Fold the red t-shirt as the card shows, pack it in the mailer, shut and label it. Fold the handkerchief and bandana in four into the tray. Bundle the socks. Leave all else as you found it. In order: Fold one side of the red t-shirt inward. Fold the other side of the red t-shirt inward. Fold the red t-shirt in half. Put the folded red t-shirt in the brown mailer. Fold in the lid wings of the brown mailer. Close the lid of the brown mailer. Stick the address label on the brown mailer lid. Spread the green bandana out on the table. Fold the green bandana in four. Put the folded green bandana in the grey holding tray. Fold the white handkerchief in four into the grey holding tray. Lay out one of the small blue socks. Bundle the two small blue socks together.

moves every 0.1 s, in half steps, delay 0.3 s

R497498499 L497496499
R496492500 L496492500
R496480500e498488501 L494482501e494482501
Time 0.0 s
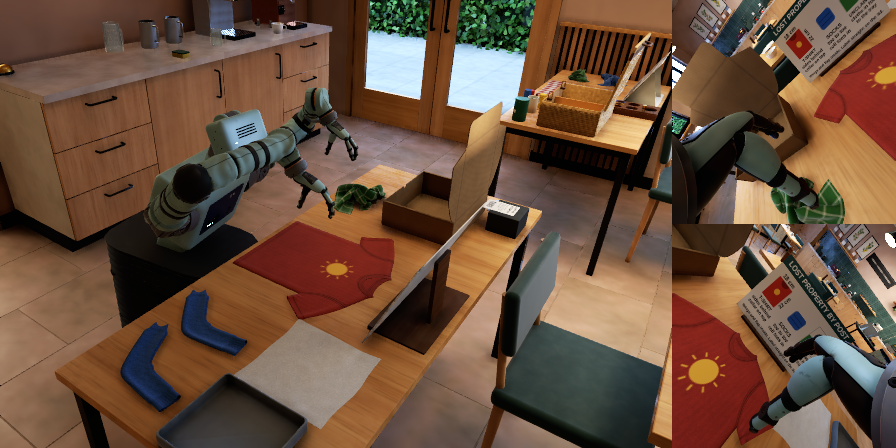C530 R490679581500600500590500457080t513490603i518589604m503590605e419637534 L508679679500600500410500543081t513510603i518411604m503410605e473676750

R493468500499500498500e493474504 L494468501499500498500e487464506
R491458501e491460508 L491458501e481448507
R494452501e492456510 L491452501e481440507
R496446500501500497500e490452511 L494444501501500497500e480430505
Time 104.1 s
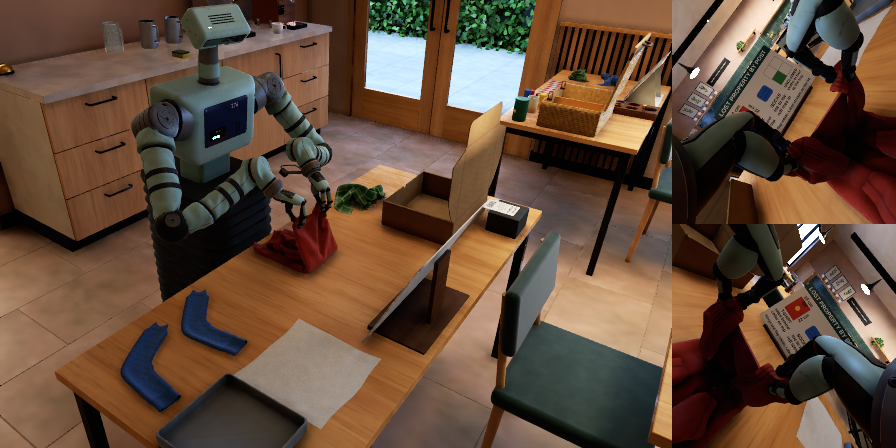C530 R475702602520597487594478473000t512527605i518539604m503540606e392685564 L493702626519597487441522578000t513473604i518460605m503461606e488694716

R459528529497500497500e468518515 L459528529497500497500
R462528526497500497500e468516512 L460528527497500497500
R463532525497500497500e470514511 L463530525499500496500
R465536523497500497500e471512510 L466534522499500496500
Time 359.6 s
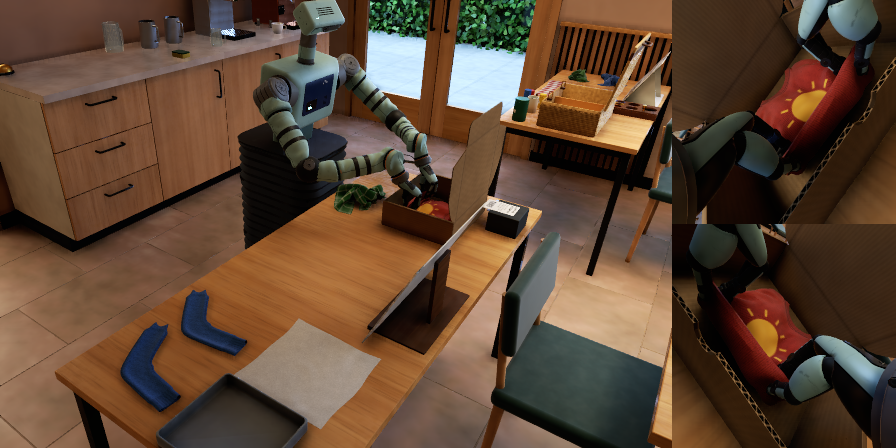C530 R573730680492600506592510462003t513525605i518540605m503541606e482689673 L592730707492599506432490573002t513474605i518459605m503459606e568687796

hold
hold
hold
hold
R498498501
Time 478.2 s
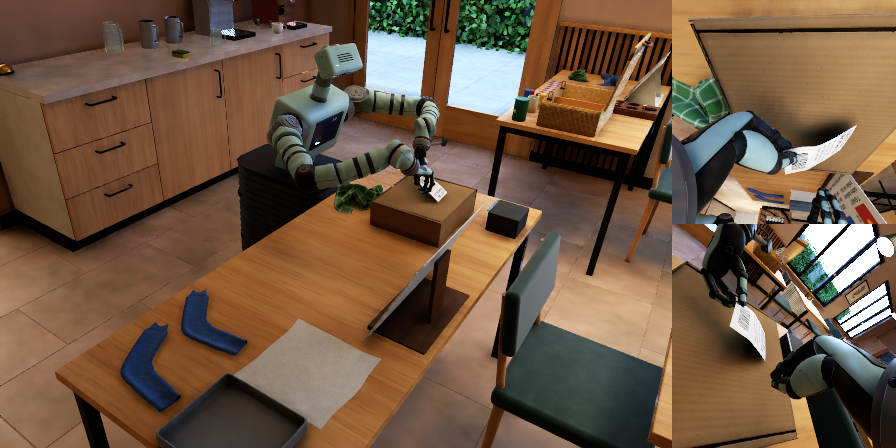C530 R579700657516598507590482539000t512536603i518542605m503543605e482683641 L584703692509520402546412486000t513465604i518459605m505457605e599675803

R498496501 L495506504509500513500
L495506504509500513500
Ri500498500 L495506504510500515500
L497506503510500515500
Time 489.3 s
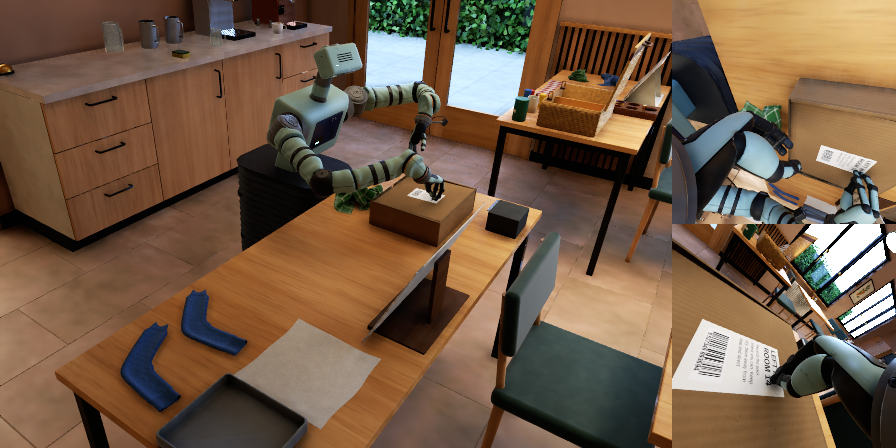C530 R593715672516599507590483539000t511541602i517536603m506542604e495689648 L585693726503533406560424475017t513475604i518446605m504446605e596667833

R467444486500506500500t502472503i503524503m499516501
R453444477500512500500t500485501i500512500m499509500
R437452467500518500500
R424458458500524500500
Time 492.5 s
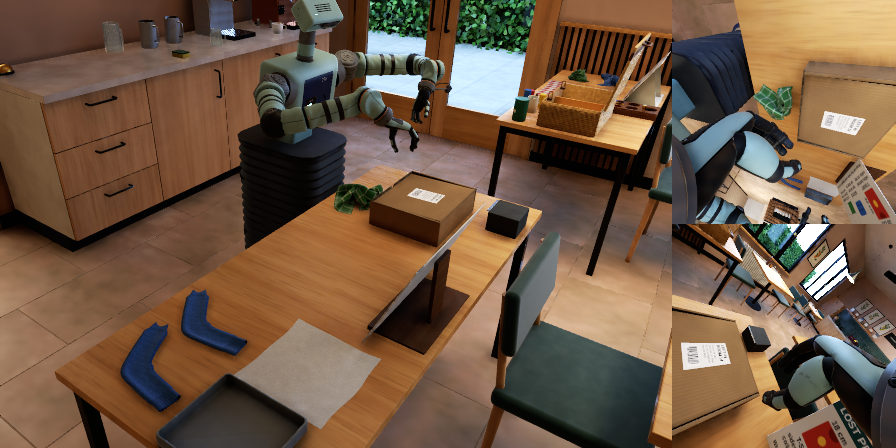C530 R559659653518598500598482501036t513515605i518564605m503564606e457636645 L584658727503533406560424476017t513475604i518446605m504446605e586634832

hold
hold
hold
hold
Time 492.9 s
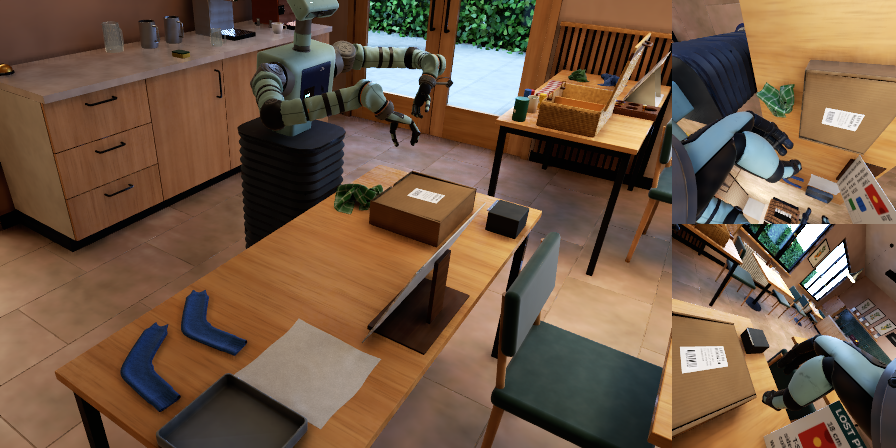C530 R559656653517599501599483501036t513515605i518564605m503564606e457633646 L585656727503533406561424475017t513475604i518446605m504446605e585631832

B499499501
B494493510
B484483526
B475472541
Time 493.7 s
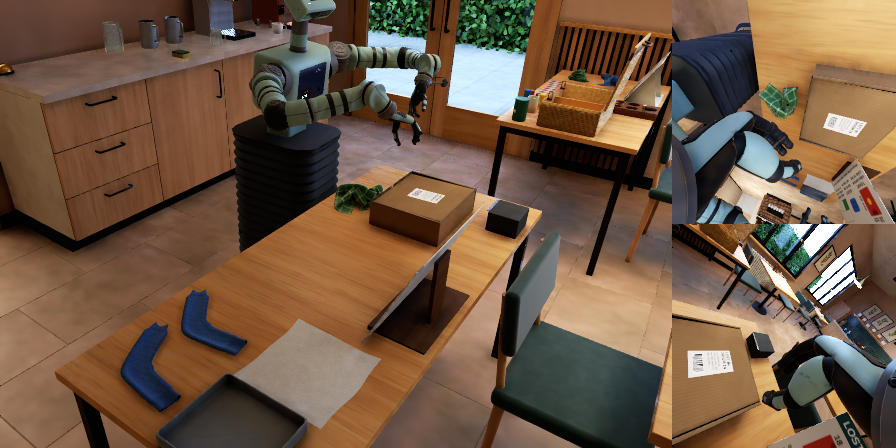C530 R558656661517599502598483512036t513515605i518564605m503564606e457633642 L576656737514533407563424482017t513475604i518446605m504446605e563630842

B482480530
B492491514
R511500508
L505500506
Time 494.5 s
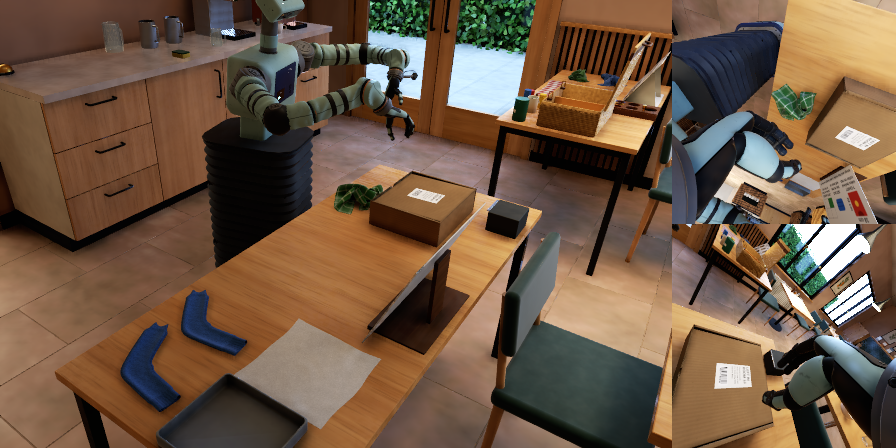C530 R557657670516599505595483526036t513515605i518564605m503564606e459633638 L563656748527533410565425491017t513475604i518446605m504446605e536631850

hold
hold
hold
R496496502
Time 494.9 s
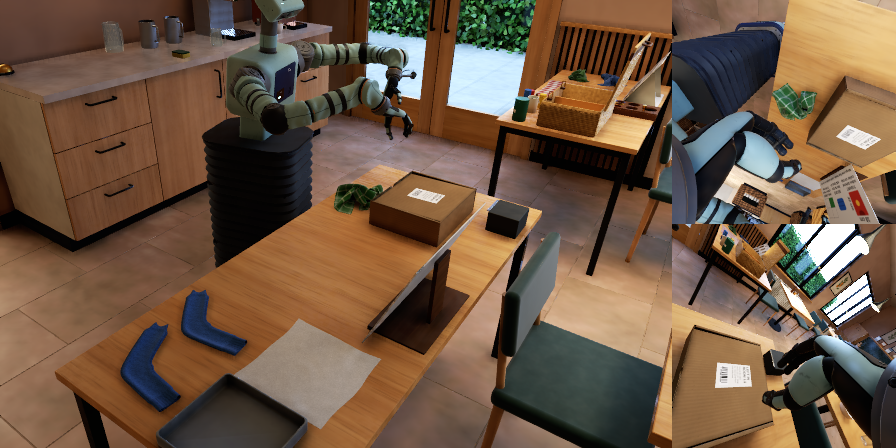C530 R556656670517598505595483526036t513515605i518564605m503564606e459633637 L562656747527533410565424491017t513475604i518446605m504446605e536631850

L492494497496500502500
L487492486491500504500
L480490472483500511500e504512489
L473484458471500519500e504516489
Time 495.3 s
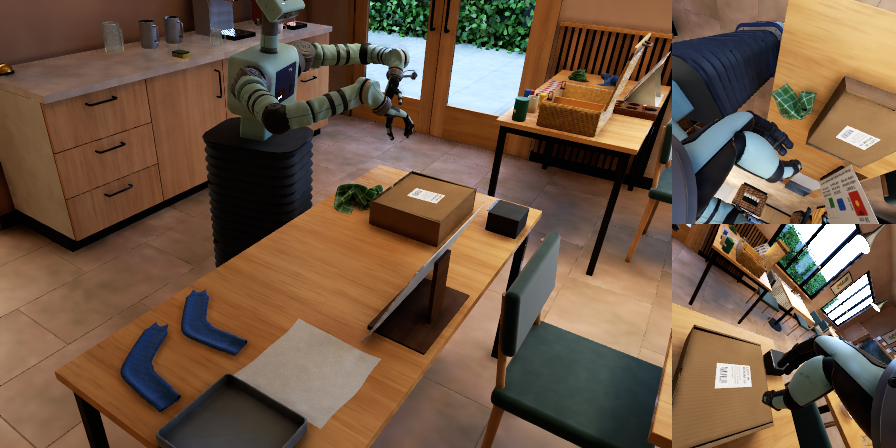C530 R556656670517598505595483526036t513515605i518564605m503564606e459633637 L562655747526533409565425492017t513475604i518446605m504446605e536631850

L468476449464498527500e505524487
L467466443457494535500e504532485
L471458441450486543500e502542481
L482454444447478551500e500546482
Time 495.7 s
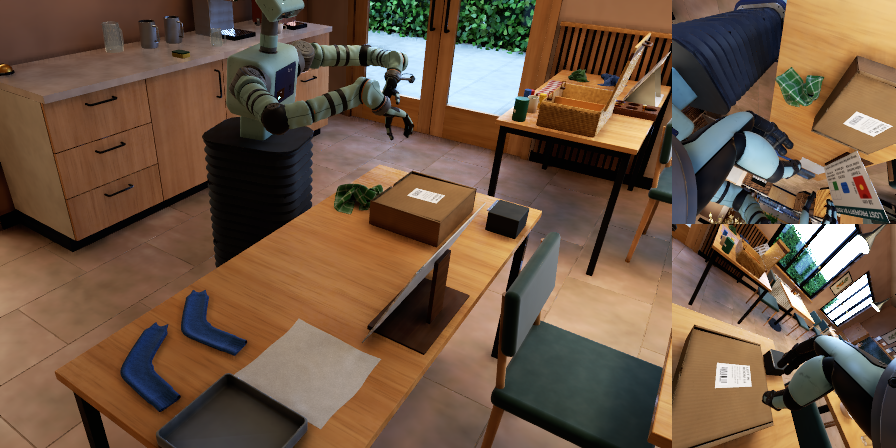C530 R556656670517598505595483526036t513515605i518564605m503564606e459633637 L557652738524518405575434506017t513475604i518446605m504446605e537635848

L498458450449470559500e499550480
L520470459454462569500e496556478
L539490470462454577500e491562478
L548520479473448582500e489564477
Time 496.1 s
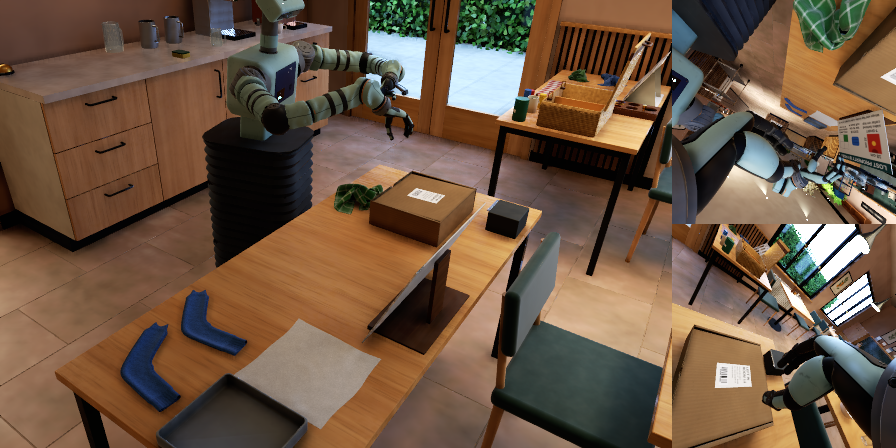C530 R556656670517598505595483526036t513515605i518564605m503564606e459633637 L553643726534496406589468534017t513475604i518446605m504446605e537643844

L546556489486446589500e486566476
L537592498500448591500e481564476
L515622504515452590500e477562476
L486640512528460589500e477558476
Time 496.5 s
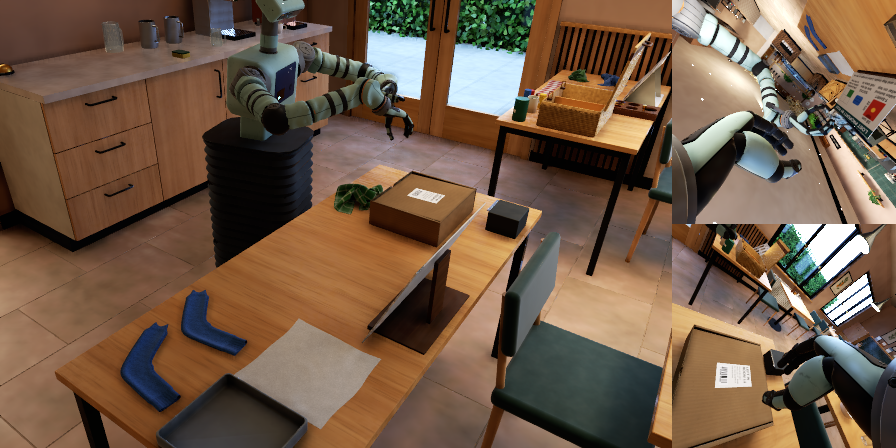C530 R556656670517598505595483526036t513515605i518564605m503564606e459633637 L564645720566506425570530565016t513475604i518446605m504446605e535655839

L454646516537472584500e476554478
L427638520542482577500e478548477
L410620526543492570500e479540479
L402598528542500562500e480534481
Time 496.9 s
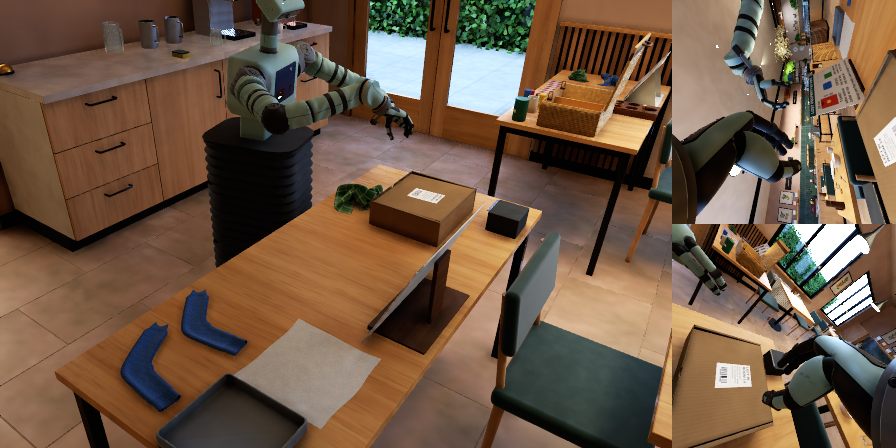C530 R556656670517598505595483526036t513515605i518564605m503564606e459633637 L565676722564562454515548586016t513475604i518446605m504446605e530668834

L402574528539506552500e482526482
L411554528534510541500e486522485
L427536525525512532500e488518488
L445522520519510524500e491512491
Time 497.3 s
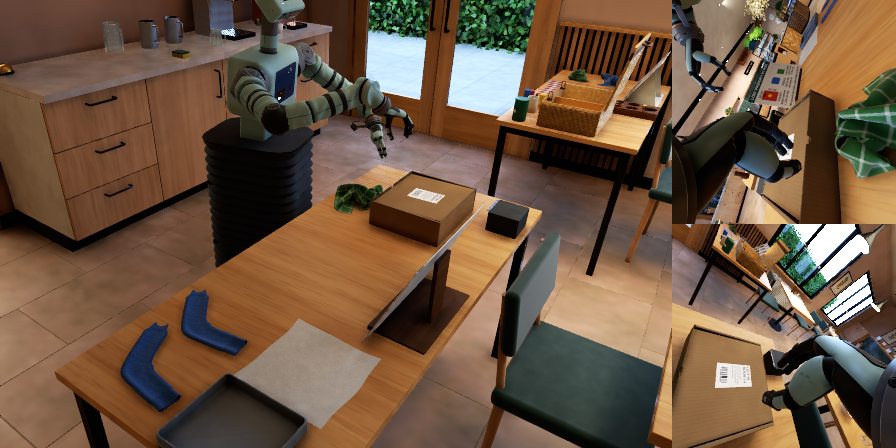C530 R556656670517598505595483526036t513515605i518564605m503564606e459633637 L544702729524595482493520598016t513475604i518446605m504446605e524677831

L466510512512508514500e496506491
L485502505505504506500
hold
hold
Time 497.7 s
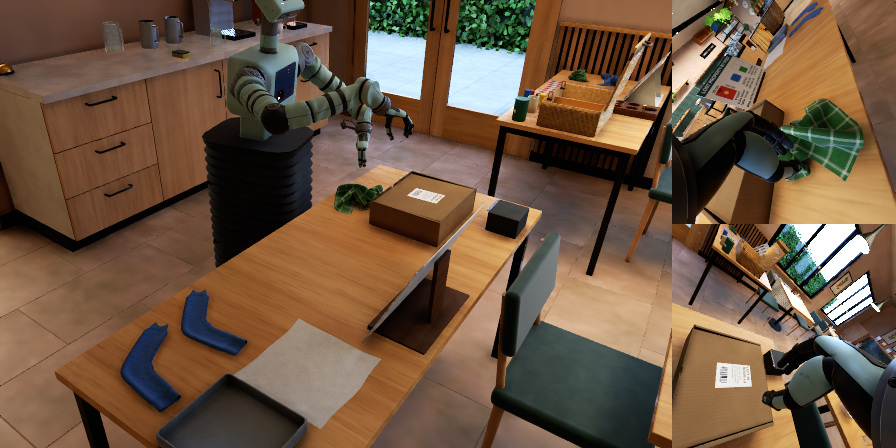C530 R556656670517598505595483526036t513515605i518564605m503564606e459633637 L528710734502600499498501600016t513475604i518446605m504446605e522680829

hold
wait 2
L500498504
hold
hold
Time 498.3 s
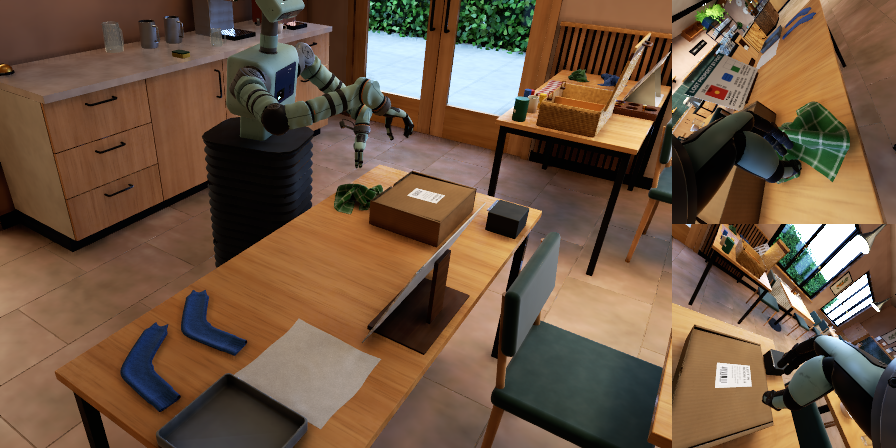C530 R556656670517598505595483526036t513515605i518564605m503564606e459633637 L527711734500600500499500600016t513475604i518446605m504446605e522680829

R497498504t500501500m500498500 Lt500502500i500498500m500498500
R490506507498494501500t500504499i500498500m500498499 Lt500508500i500493500m500493500
R481516511497486504500t500501500 L496498502i500492500m500492500
R472526516495478504500 L496500502
R465534519496472506500 L498502501
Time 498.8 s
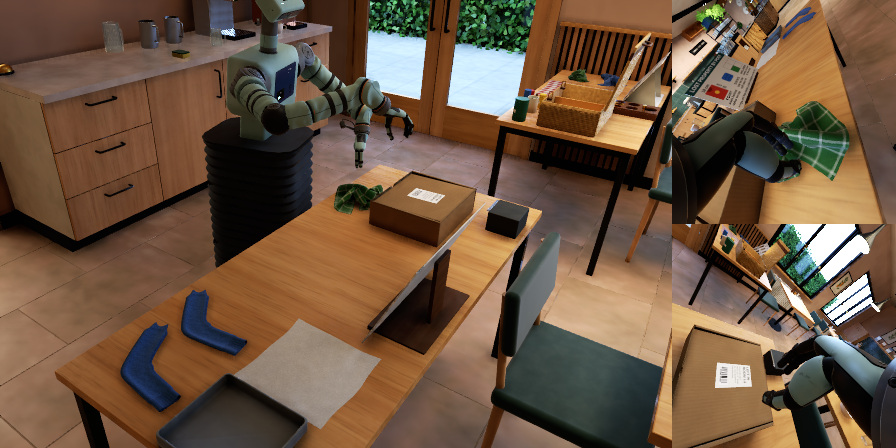C530 R556657670517599505595483526035t513516605i518564605m503563606e459633637 L528711734500600500499500600019t513476604i518445605m504445605e522680829

R460544522495468507500 L498504501
R456550524495466507500 L498506501
R456552524495466507500 L499506503
R458554523495466507500 L499508503
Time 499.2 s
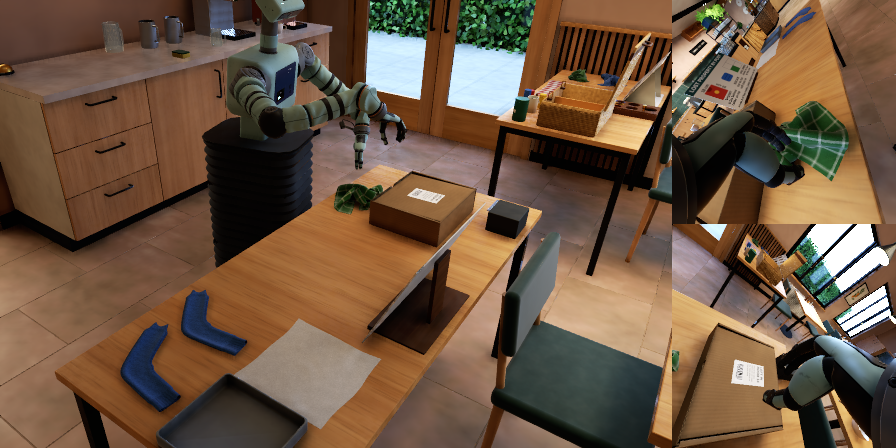C530 R549664674512599504589487544033t513516605i518562605m503562605e455637636 L527711734500600500499500600032t513483604i518438605m504438605e521681829

R460554524495466507500 L498510501
R462556523496466506500 L498510501
R464556522496468506500 L499510503
R466556521496470506500 L496510502
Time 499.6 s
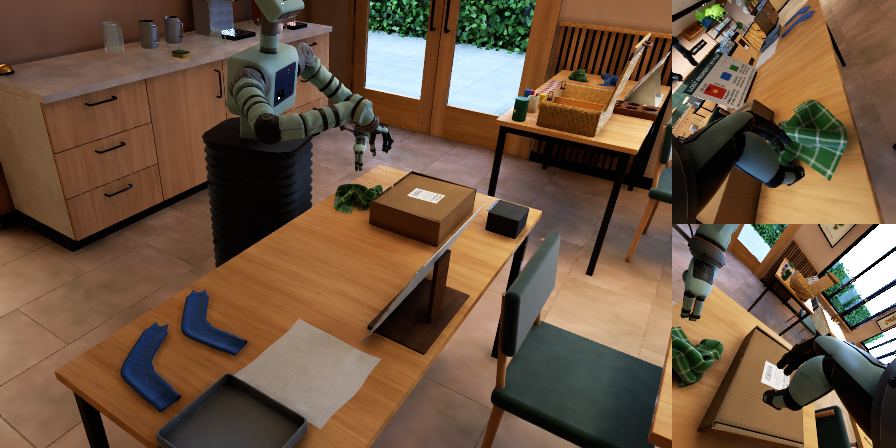C530 R540677678506600502575494566033t513516605i518562605m503562605e453643636 L527714734500600500499500600032t513483604i518438605m504438605e521682829

R469558522497470504500 L498510501
R469558522499470503500 L499512503
R469558519499472503500 L499512503
R473560518499472503500 L498512501
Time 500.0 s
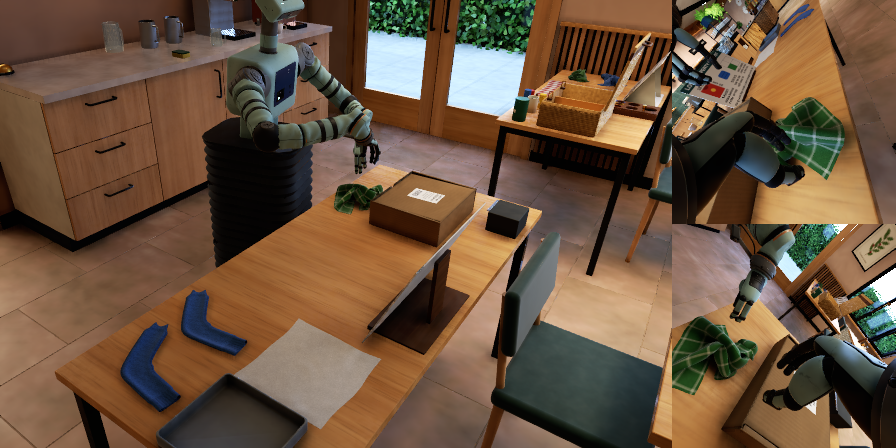C530 R532690683502600500556499583033t513516605i518562605m503562605e452650638 L527717734500600500499500600032t513483604i518438605m504438605e519683829

R476562519499472503500 L496514502
R476562519499474503500 L498516501
R478562518500476500500 L499518503
R478564515500476500500 L499518503
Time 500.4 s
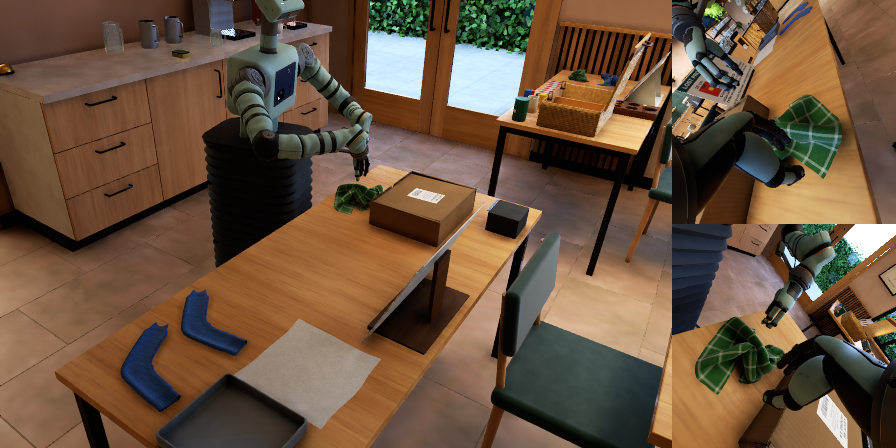C530 R526704687500600500537500593033t513516605i518562605m503562605e452658640 L527720734500600500499500600033t513483604i518438605m504438605e518684829

R479560512500478500500 L498518501
R484552512499482498500 L498518501
R487540511499486498500 L499512503
R492528506499490498500 L499508503
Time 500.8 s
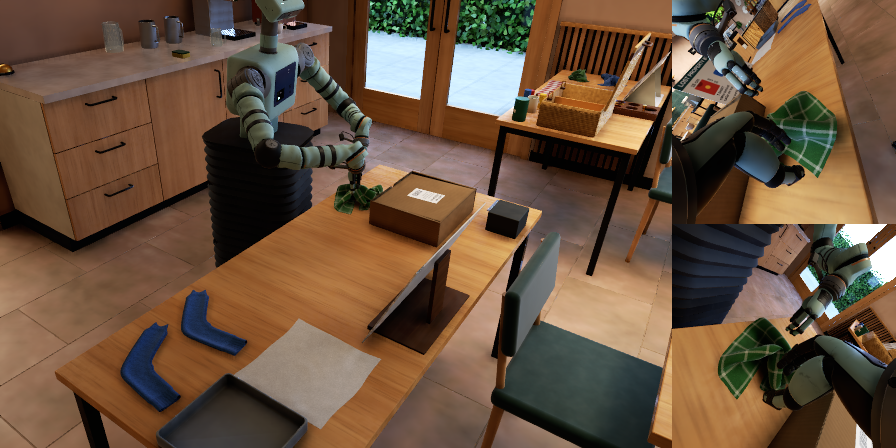C530 R521721690500600501516499599033t513516605i518562605m503562605e452666644 L527725734500600500499500600033t513483604i518438605m504438605e516686829

R495514503
R496500502498498501500
hold
hold
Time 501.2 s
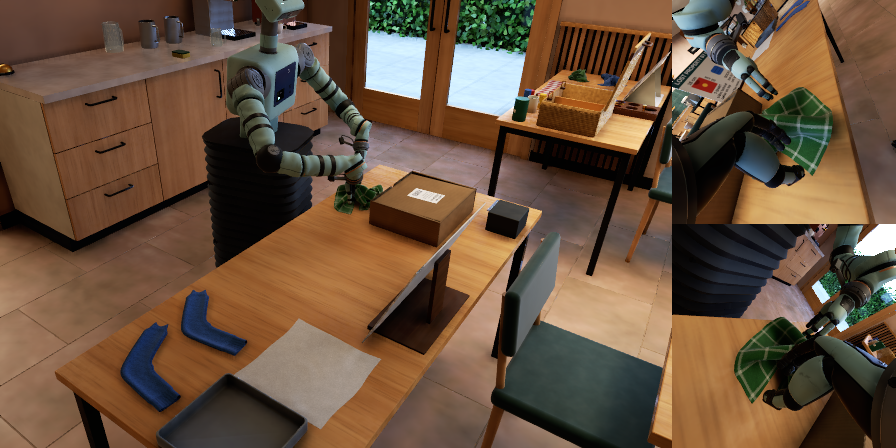C530 R519728692500600501508499600033t513516605i518562605m503562605e452669647 L527728735500600500499500600033t513483604i518438605m504438605e515687829

R496502502 L497502499
R492508502 L497508499
R487518502 L497518499
R487524500 L496526500
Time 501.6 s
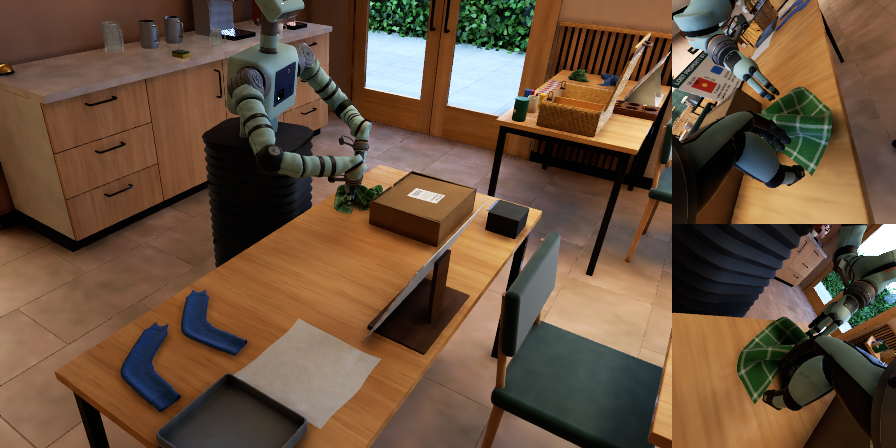C530 R519728692500600500508500600033t513516605i518562605m503562605e452669647 L527728734500600500499500600033t513483604i518438605m504438605e515687829

R491528500 L496528500
R496528502 L498528501
R499522503 L498522501
R498514501 L499514503
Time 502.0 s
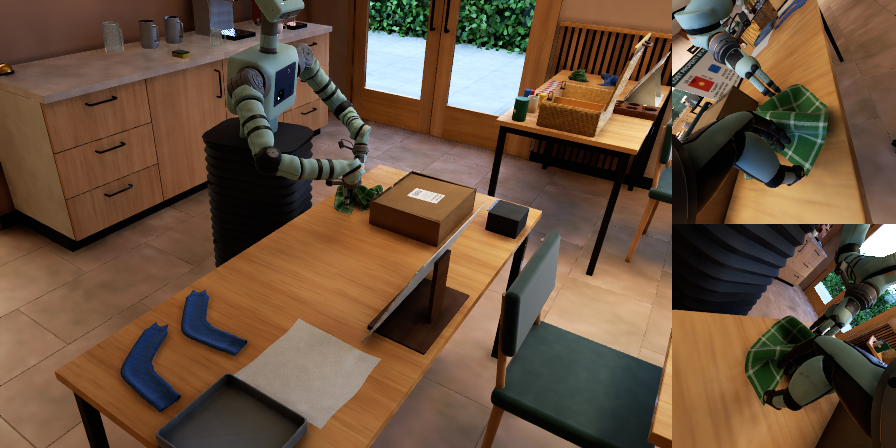C530 R516733691500600500508500600033t513516605i518562605m503562605e450672648 L527733734500600500499500600033t513483604i518438605m504438605e513689828

hold
hold
hold
Lm499500501
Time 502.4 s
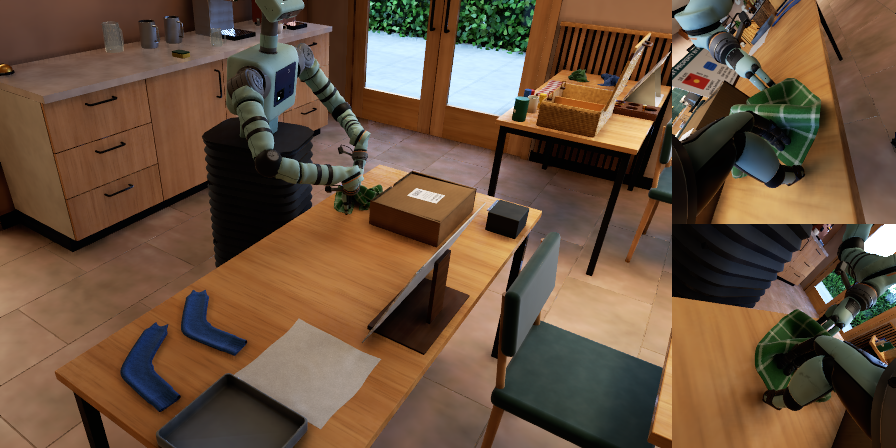C530 R516738692500600500508500600033t513516605i518562605m503562605e450674649 L527738734500600500499500600032t513483604i518438605m504438605e512690828

R498500501
Rm501500501 Li500501501
Ri500501500 Li500501500
Rt501501499
Rt500504499i500498500m500498500 Lt500498500i500504499m500503500
R499500503t500505500i500496500m500495500 L500500500t500496500i500505500m500505500
Ri500495500 L499500498m500505500
R499500503t500503500i500495500m500496500 L499500498t500497500i500504500m500505500
Rt500504500i500495500m500496500 Lt500497500i500504500m500505500
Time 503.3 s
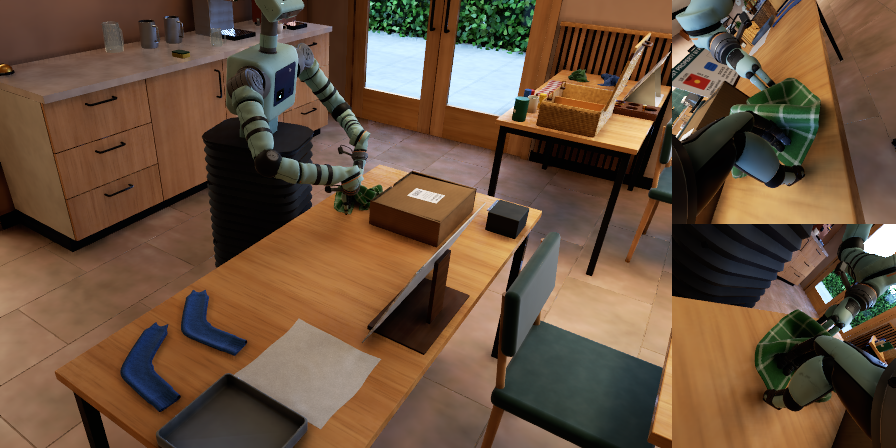C530 R516738692500600500508500600030t513518604i518561605m504561605e450674650 L527738734500600500499500600030t513482604i518440605m503439605e512690828

R497500504t500504500i500495500m500496500 L500500500t500497500i500504500m500505500
R497502504t500504500i500495500m500496500 L499502498t500497500i500504500m500505500
R499502503t500504500i500495500m500496500 Lt500497500i500504500m500505500
R499504503t500504500i500495500m500496500 L500502500t500497500i500504500m500504500
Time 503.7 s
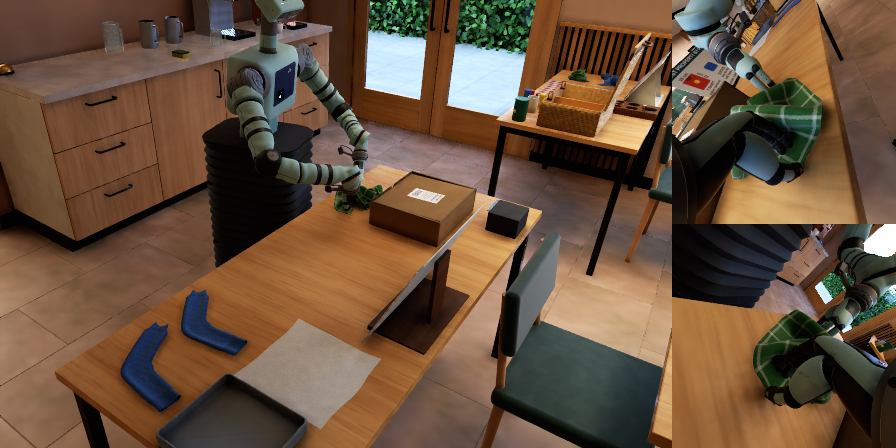C530 R516738692500600500508500600020t513523604i518556605m504555605e451674650 L527738733500600500499500600020t513478604i518445605m503446605e512690827

Rt500504500i500495500m500496500 L499502498t500496500i500504500m500504500
R498504501t500505500i500495500m500496500 Li500504500m500504500
R499504503t500505500i500495500m500495500 L499502498t500496500i500504500m500504500
Rt500506500i500495500m500495500 Lt500495500i500504500m500505500
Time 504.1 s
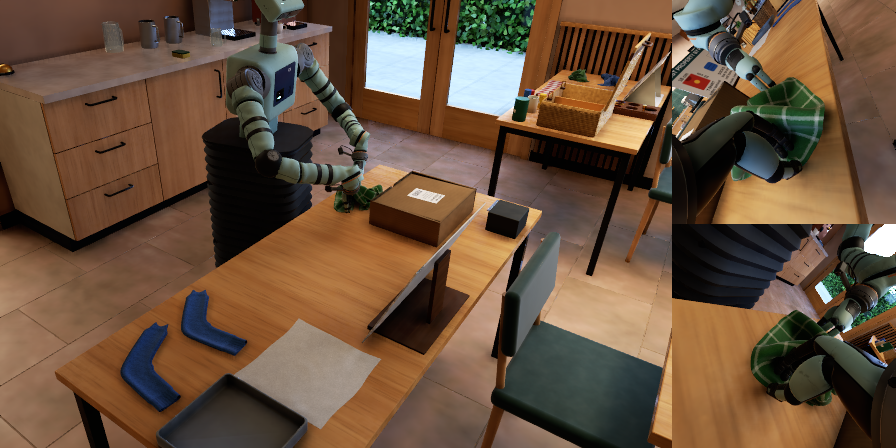C530 R516738693500600500508500600011t513526605i518550605m504550605e451674650 L527738732500600499499501600012t513475604i518450605m503451605e512690827

R497502504t500507499i500494499m500495500 L499504498i500504500m500505500
R498504505t500509499i500494499m500495500 Lt500493500i500505500m500505500
Rt500508499i500495499m500495500 L500504500t500492499m500505500
R499502503502500499500t500510499i500495499m500495500 L500502500t500491499i500505499m500504500
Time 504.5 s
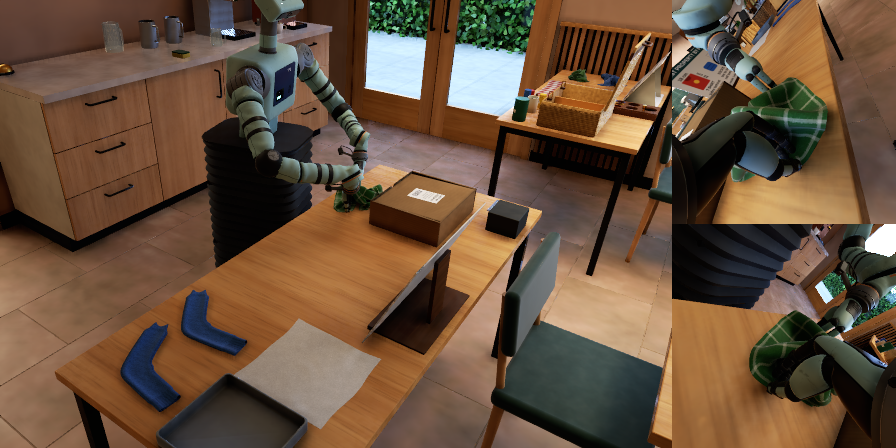C530 R516738693500600500508500600004t513528606i518545606m504545605e451674650 L527738732500600500499500600006t513474605i518455605m503456605e512690826

Rt501513496i499494498m500497498 Lt500490499i500505499
Rt503527488i498486493m500492495
Rt505537479i497480488m501488492 Lt500491499
Rt506538477i497478486m502487492 Li500499500m501502499
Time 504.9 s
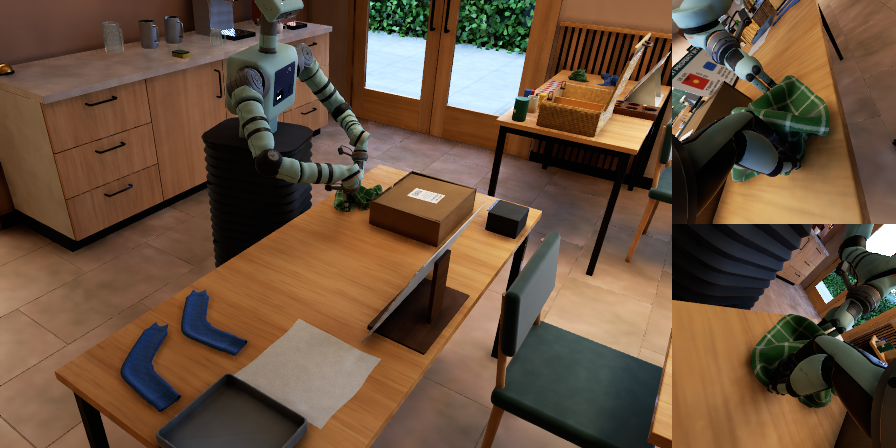C530 R517737694501600500508500600000t513530606i518540605m504541606e451674650 L527738732500600500499500600000t513470605i518460605m503461605e512690826

Rt506537478i497479487m503487493 Lt501480493i499508497m501506497
Lt503469484i497517492m501510494
Ri497481488 Lt505463477i496523487m502513492
Lt506466479m501510493
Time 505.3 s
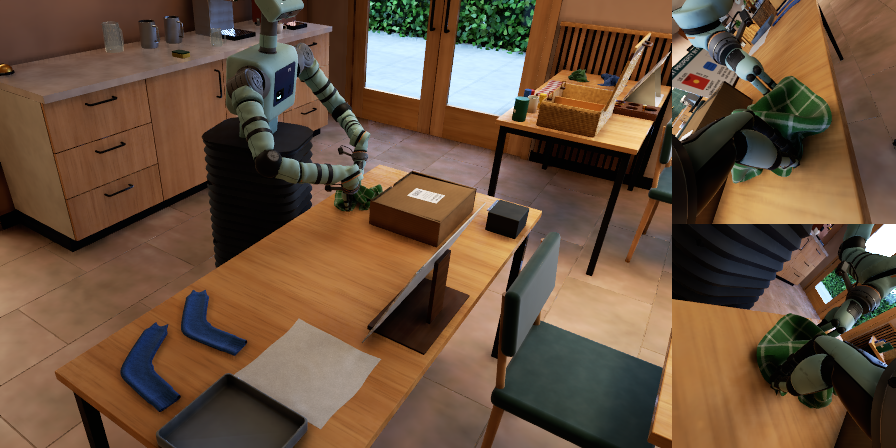C530 R516738694501600500508500600000t511535605i517537604m502541605e451675650 L527737732500600500499500600000t513467606i518459605m503461606e512690826

Li496521487
Lt506470481
hold
hold
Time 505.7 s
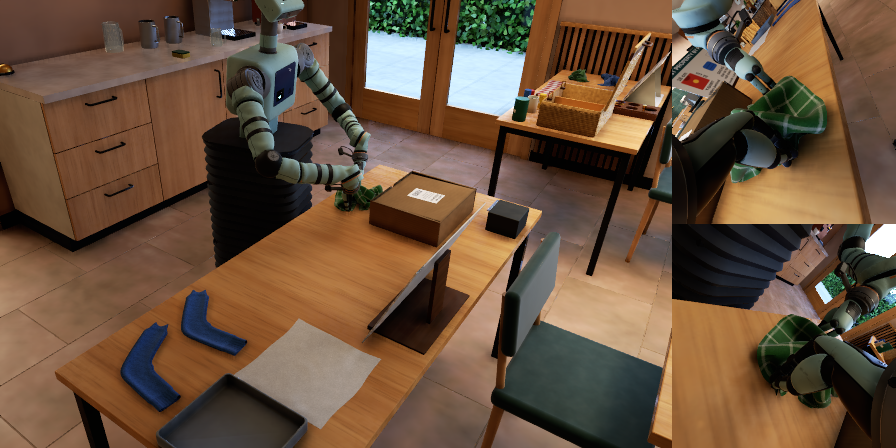C530 R517738694501600500508500600000t511535605i518536603m502541605e451675650 L527738732500600500499500600000t512458603i518462604m504464604e512690826

R503490496500506500500 L504490505500496500500
R507478492500510500500 L512478510500492500500
R510464488500516500500 L518462514500488500500
R514452487500520500500 L523452520500486500500
R516442483500524500500 L526444521500484500500
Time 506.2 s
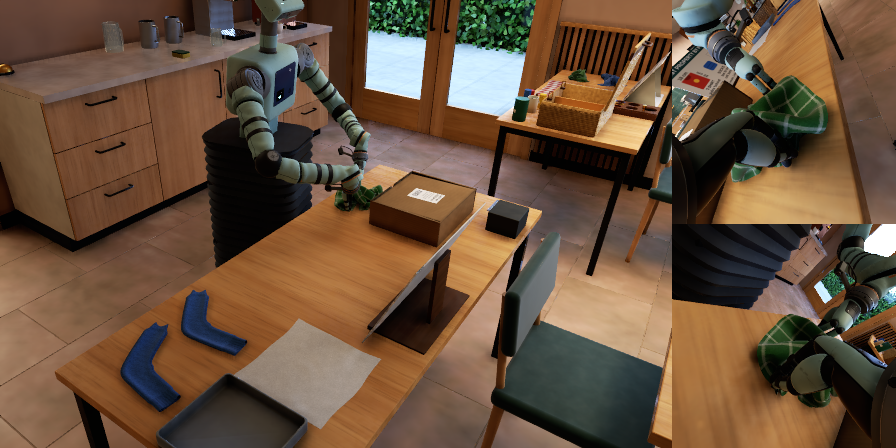C530 R517737693500600500511500599000t511536605i518537603m502542605e450674649 L528737732500600500497500600000t512457603i518461604m504464604e513689827

R518438482501528502500 L528440522500480500500
R518436482501528502500 L528438520500480500500t501507502i499497501m500494502
R516436483500528500500 L525436519500482500500
R513436485500528500500m503485492 L524434517500482500500t502504501i499500500m499492504
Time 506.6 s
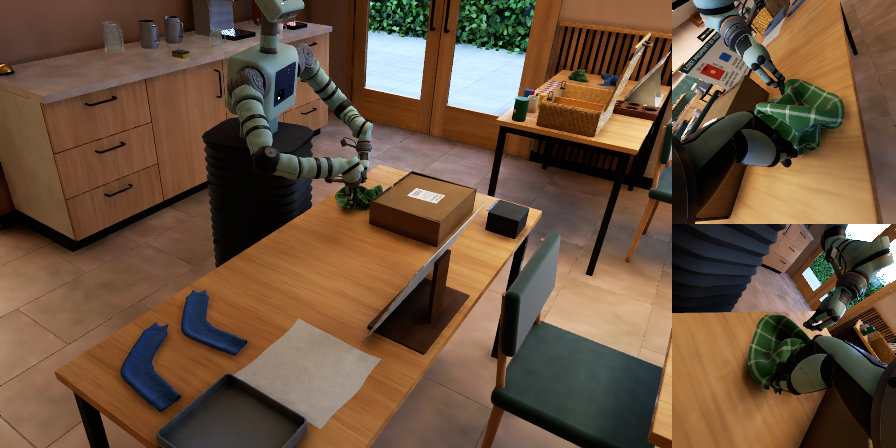C530 R521724689500600500530500595000t511537604i518537603m502542606e449667644 L534724737500600500483500599000t511455602i518462604m504468601e516686831

R512434488500530500500 L523434515500480500500t501500500i500504499m499493504
R510432488500530500500 L521434512500480500500t501501499i501503499
R508432489500530500500 L519434511500482500500t500506501i501500500m498491505
R505432488499532498500 L520432508499482498500t499507501i501498500e522476494
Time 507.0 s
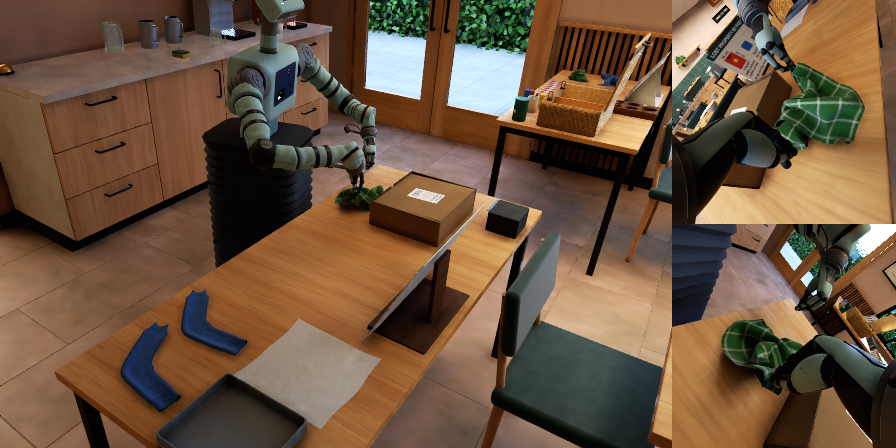C530 R524712686500600500548500588000t511537604i518537603m502542606e447659640 L539712740500600500471500596000t511457602i518459605m504468600e521681834

R504432489500534496500t507534479 L519432506498480496500t499505501i501499501
R505432491499534494500 L517432507498480496500m497492505
R505430491499534494500 L516430505497482495500t498504500
R501430493499534494500i497480487 L514430506499482494500m497492506
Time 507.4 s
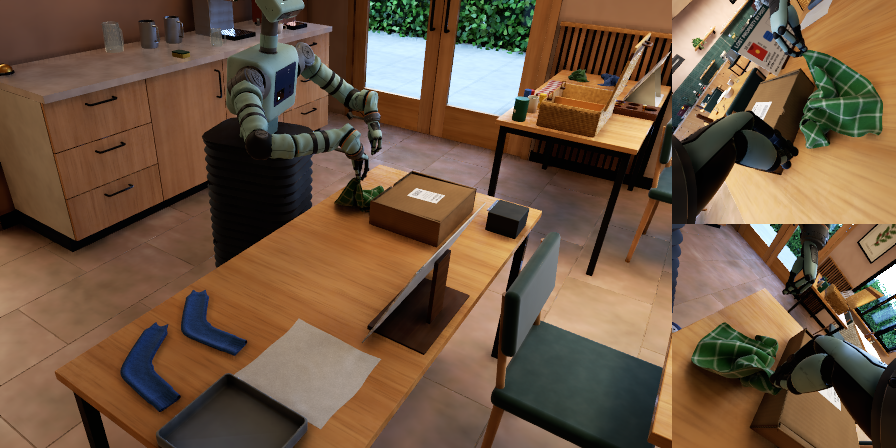C530 R526695683501600500571499571000t511538604i518537604m502542606e444650635 L545696742501600499455502589000t512458601i519459605m504468600e525675833

R502428495499532494500 L514430506499482494500t498504500
R502428495499530494500 L513428503497484495500i501499500
R502430495500528496500 L511428504497486495500
R501430497502524495500 L507428505497488495500e522460487
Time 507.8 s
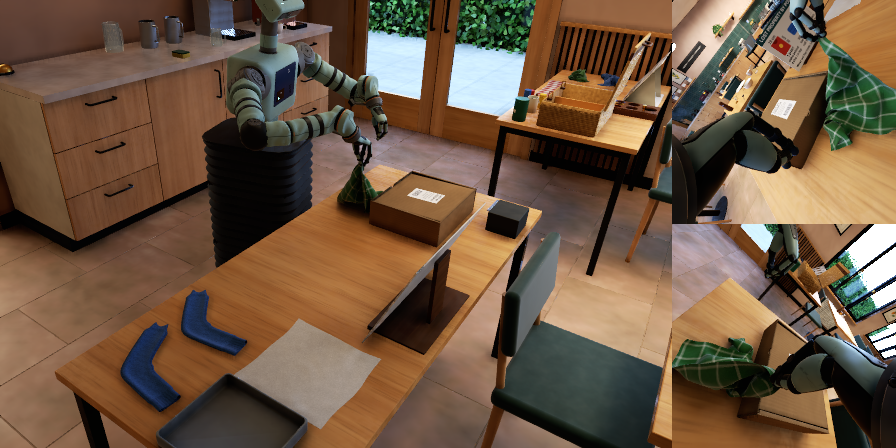C530 R527682681505600498585496553000t511538604i518537604m502542607e442641633 L548682743505600498444505583000t512458600i520459605m504468600e531666831

R501428497500522496500 L504428505498490496500t497504501i501499501e520458486
R503428496501522497500 L505428502498492496500t496504501
R503426496500520496500 L506428504498492496500i501499501
R502428499500518496500 L504430505499492498500
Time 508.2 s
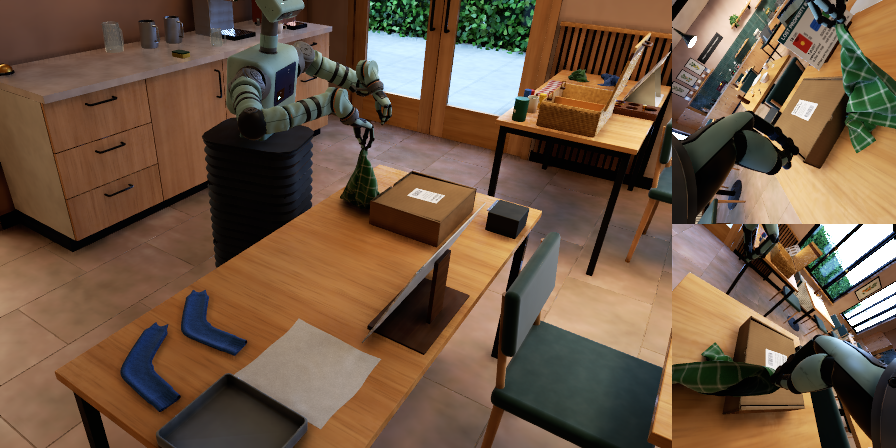C530 R528667679509600497594493534000t511539604i517536603m502543607e442632632 L551667743509600497436508576000t513458600i521459605m504468601e537657829

R502428499501518497500m503483490 L504430503499492498500
R501434497501516497500 L504434503496494497500t496504500
R500442500501512497500t507533480i497481488 L501440502496496497500e508462489
R499454503501508497500 L499452503e505470488
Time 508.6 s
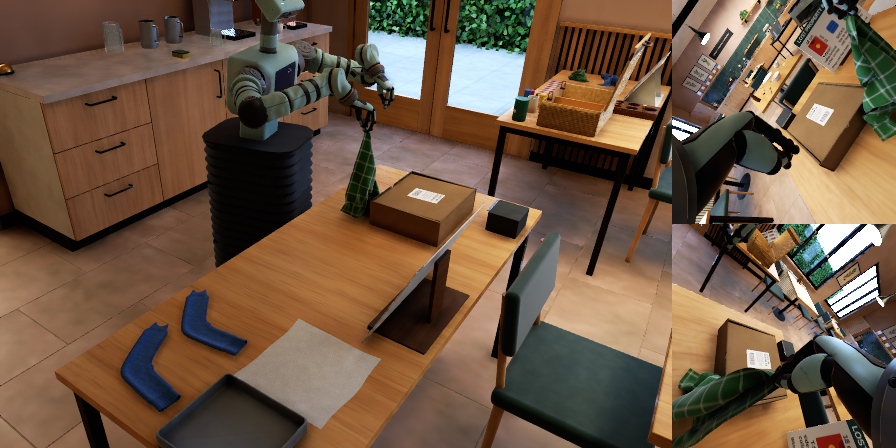C530 R529651678511599496598490519000t511539604i517536603m502544607e443623632 L552651744511599496431511572000t513458600i522459605m504468601e541643827

R499464503501506497500 L499466503t496504501e504478494
R498478501 L499480503500498500500i501498501e502488495
Lt495504501
R499498503
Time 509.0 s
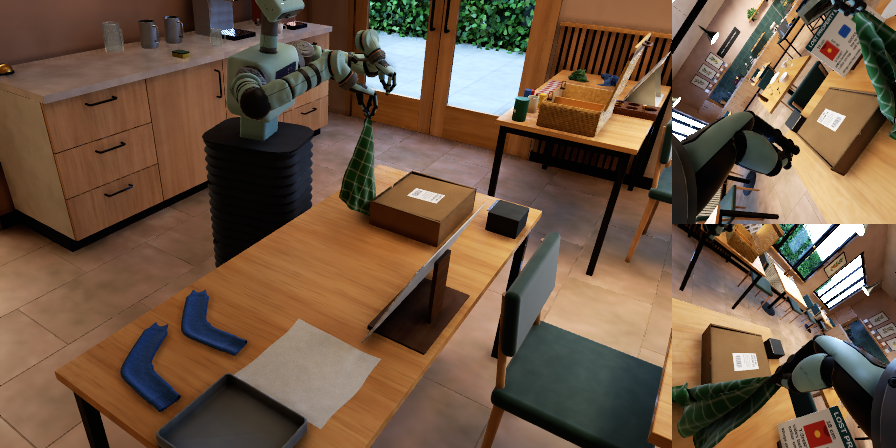C530 R530640678513599496599488511000t510541603i517535603m502545608e445618633 L553640743513599495430513570000t513458599i522459605m504468601e542636826

hold
hold
hold
hold
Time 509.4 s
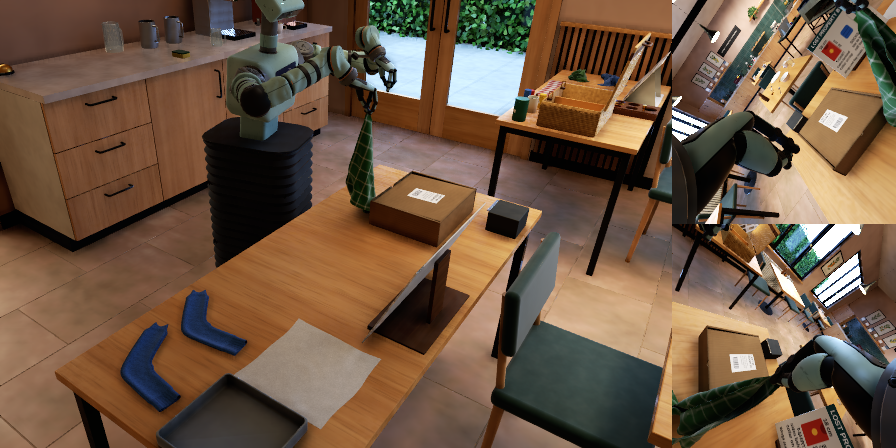C530 R530638678513599496599487510000t510541603i517535603m502545608e445618633 L553639744513599495429512569000t513458599i522457606m504468601e542635825

L496498502
hold
Li499501500m498493503
hold
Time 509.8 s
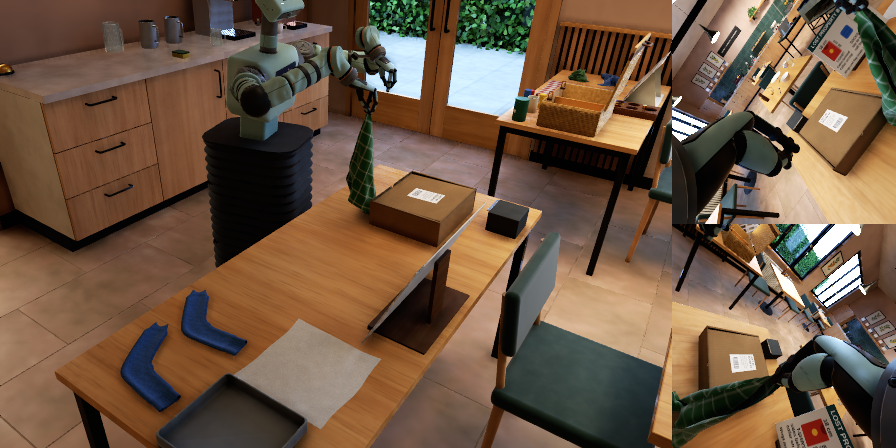C530 R530638678513599496599487510000t510541603i517535603m502545608e444618633 L553639743513599495429512569000t512458599i523457606m504466602e542635825

Lm499497501
hold
hold
hold
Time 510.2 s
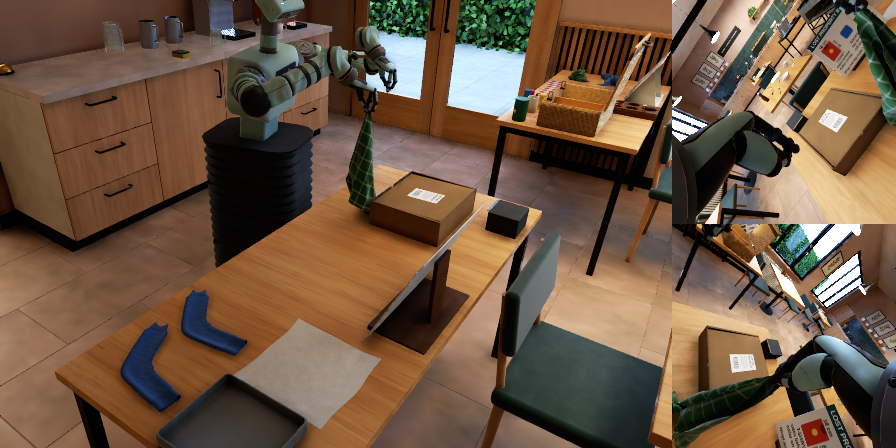C530 R530638678513599496599487510000t510541603i517535603m502545608e444618633 L553639743513599495429512569000t512458599i522457606m502462604e542635825

hold
hold
Li499501500
Lm500498501
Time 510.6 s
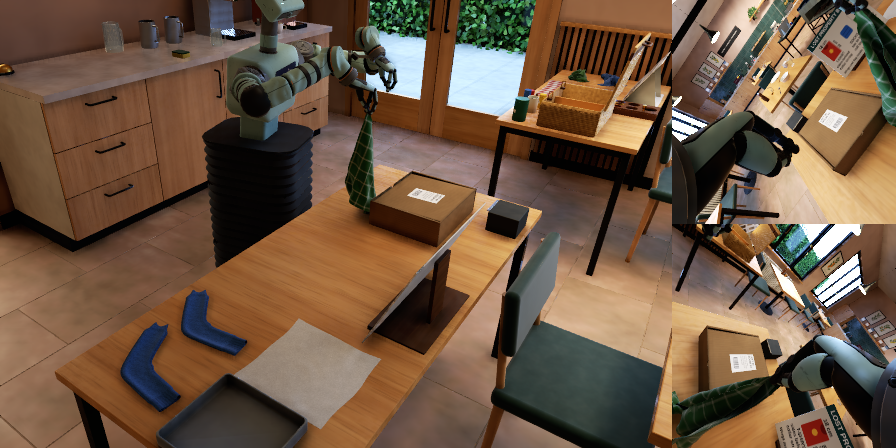C530 R530638678513599496599487510000t510541603i517535603m502545608e444618633 L553639743513599495429512569000t512458599i522457606m502462604e542635825

hold
hold
hold
hold
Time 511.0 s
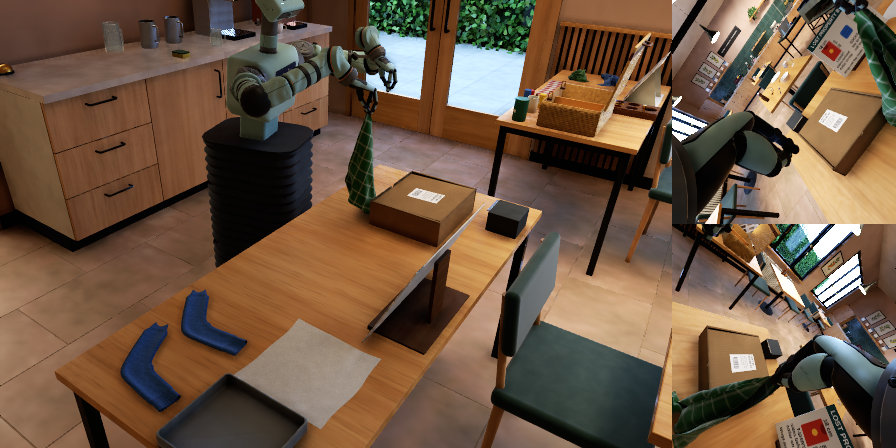C530 R530638678513599496599487510000t510541603i517535603m502545608e444618633 L553639743513599495429512569000t512458599i521457606m503462604e542635825

hold
R496494502 L496492502e501488506
R496480502e501484502 L495480503499500498500e495448522
R497462504e498464505 L495464504e489414532
R495450504e496450506 L495450504i499502499e484400530
R494446505e496448506 L495446504m500498500e484404521
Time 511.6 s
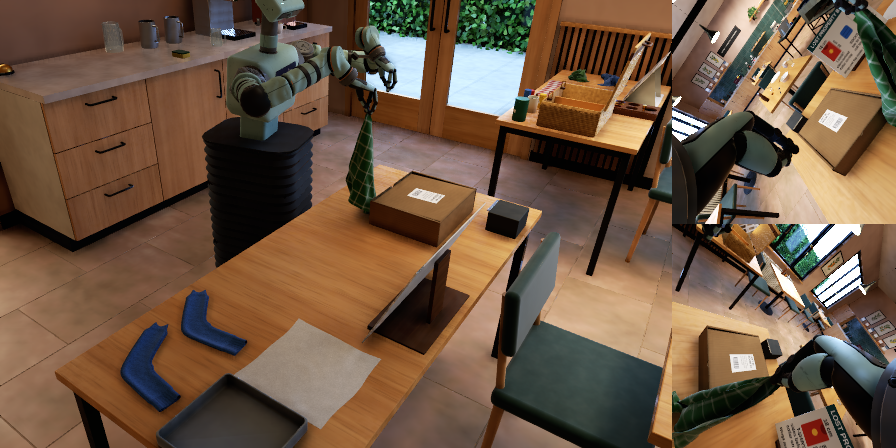C530 R530638677513599496599487510000t510541603i517535603m502545608e444617633 L553638743513599495429512569000t512458599i521457606m503462604e542630827

R497448504e499452507 L497448504e485420514
R500456500e501458506 L500456500e487432509
R503462501e500460504 L502460499m500499501e488438508
R503468501e500466504 L501468502e488448508
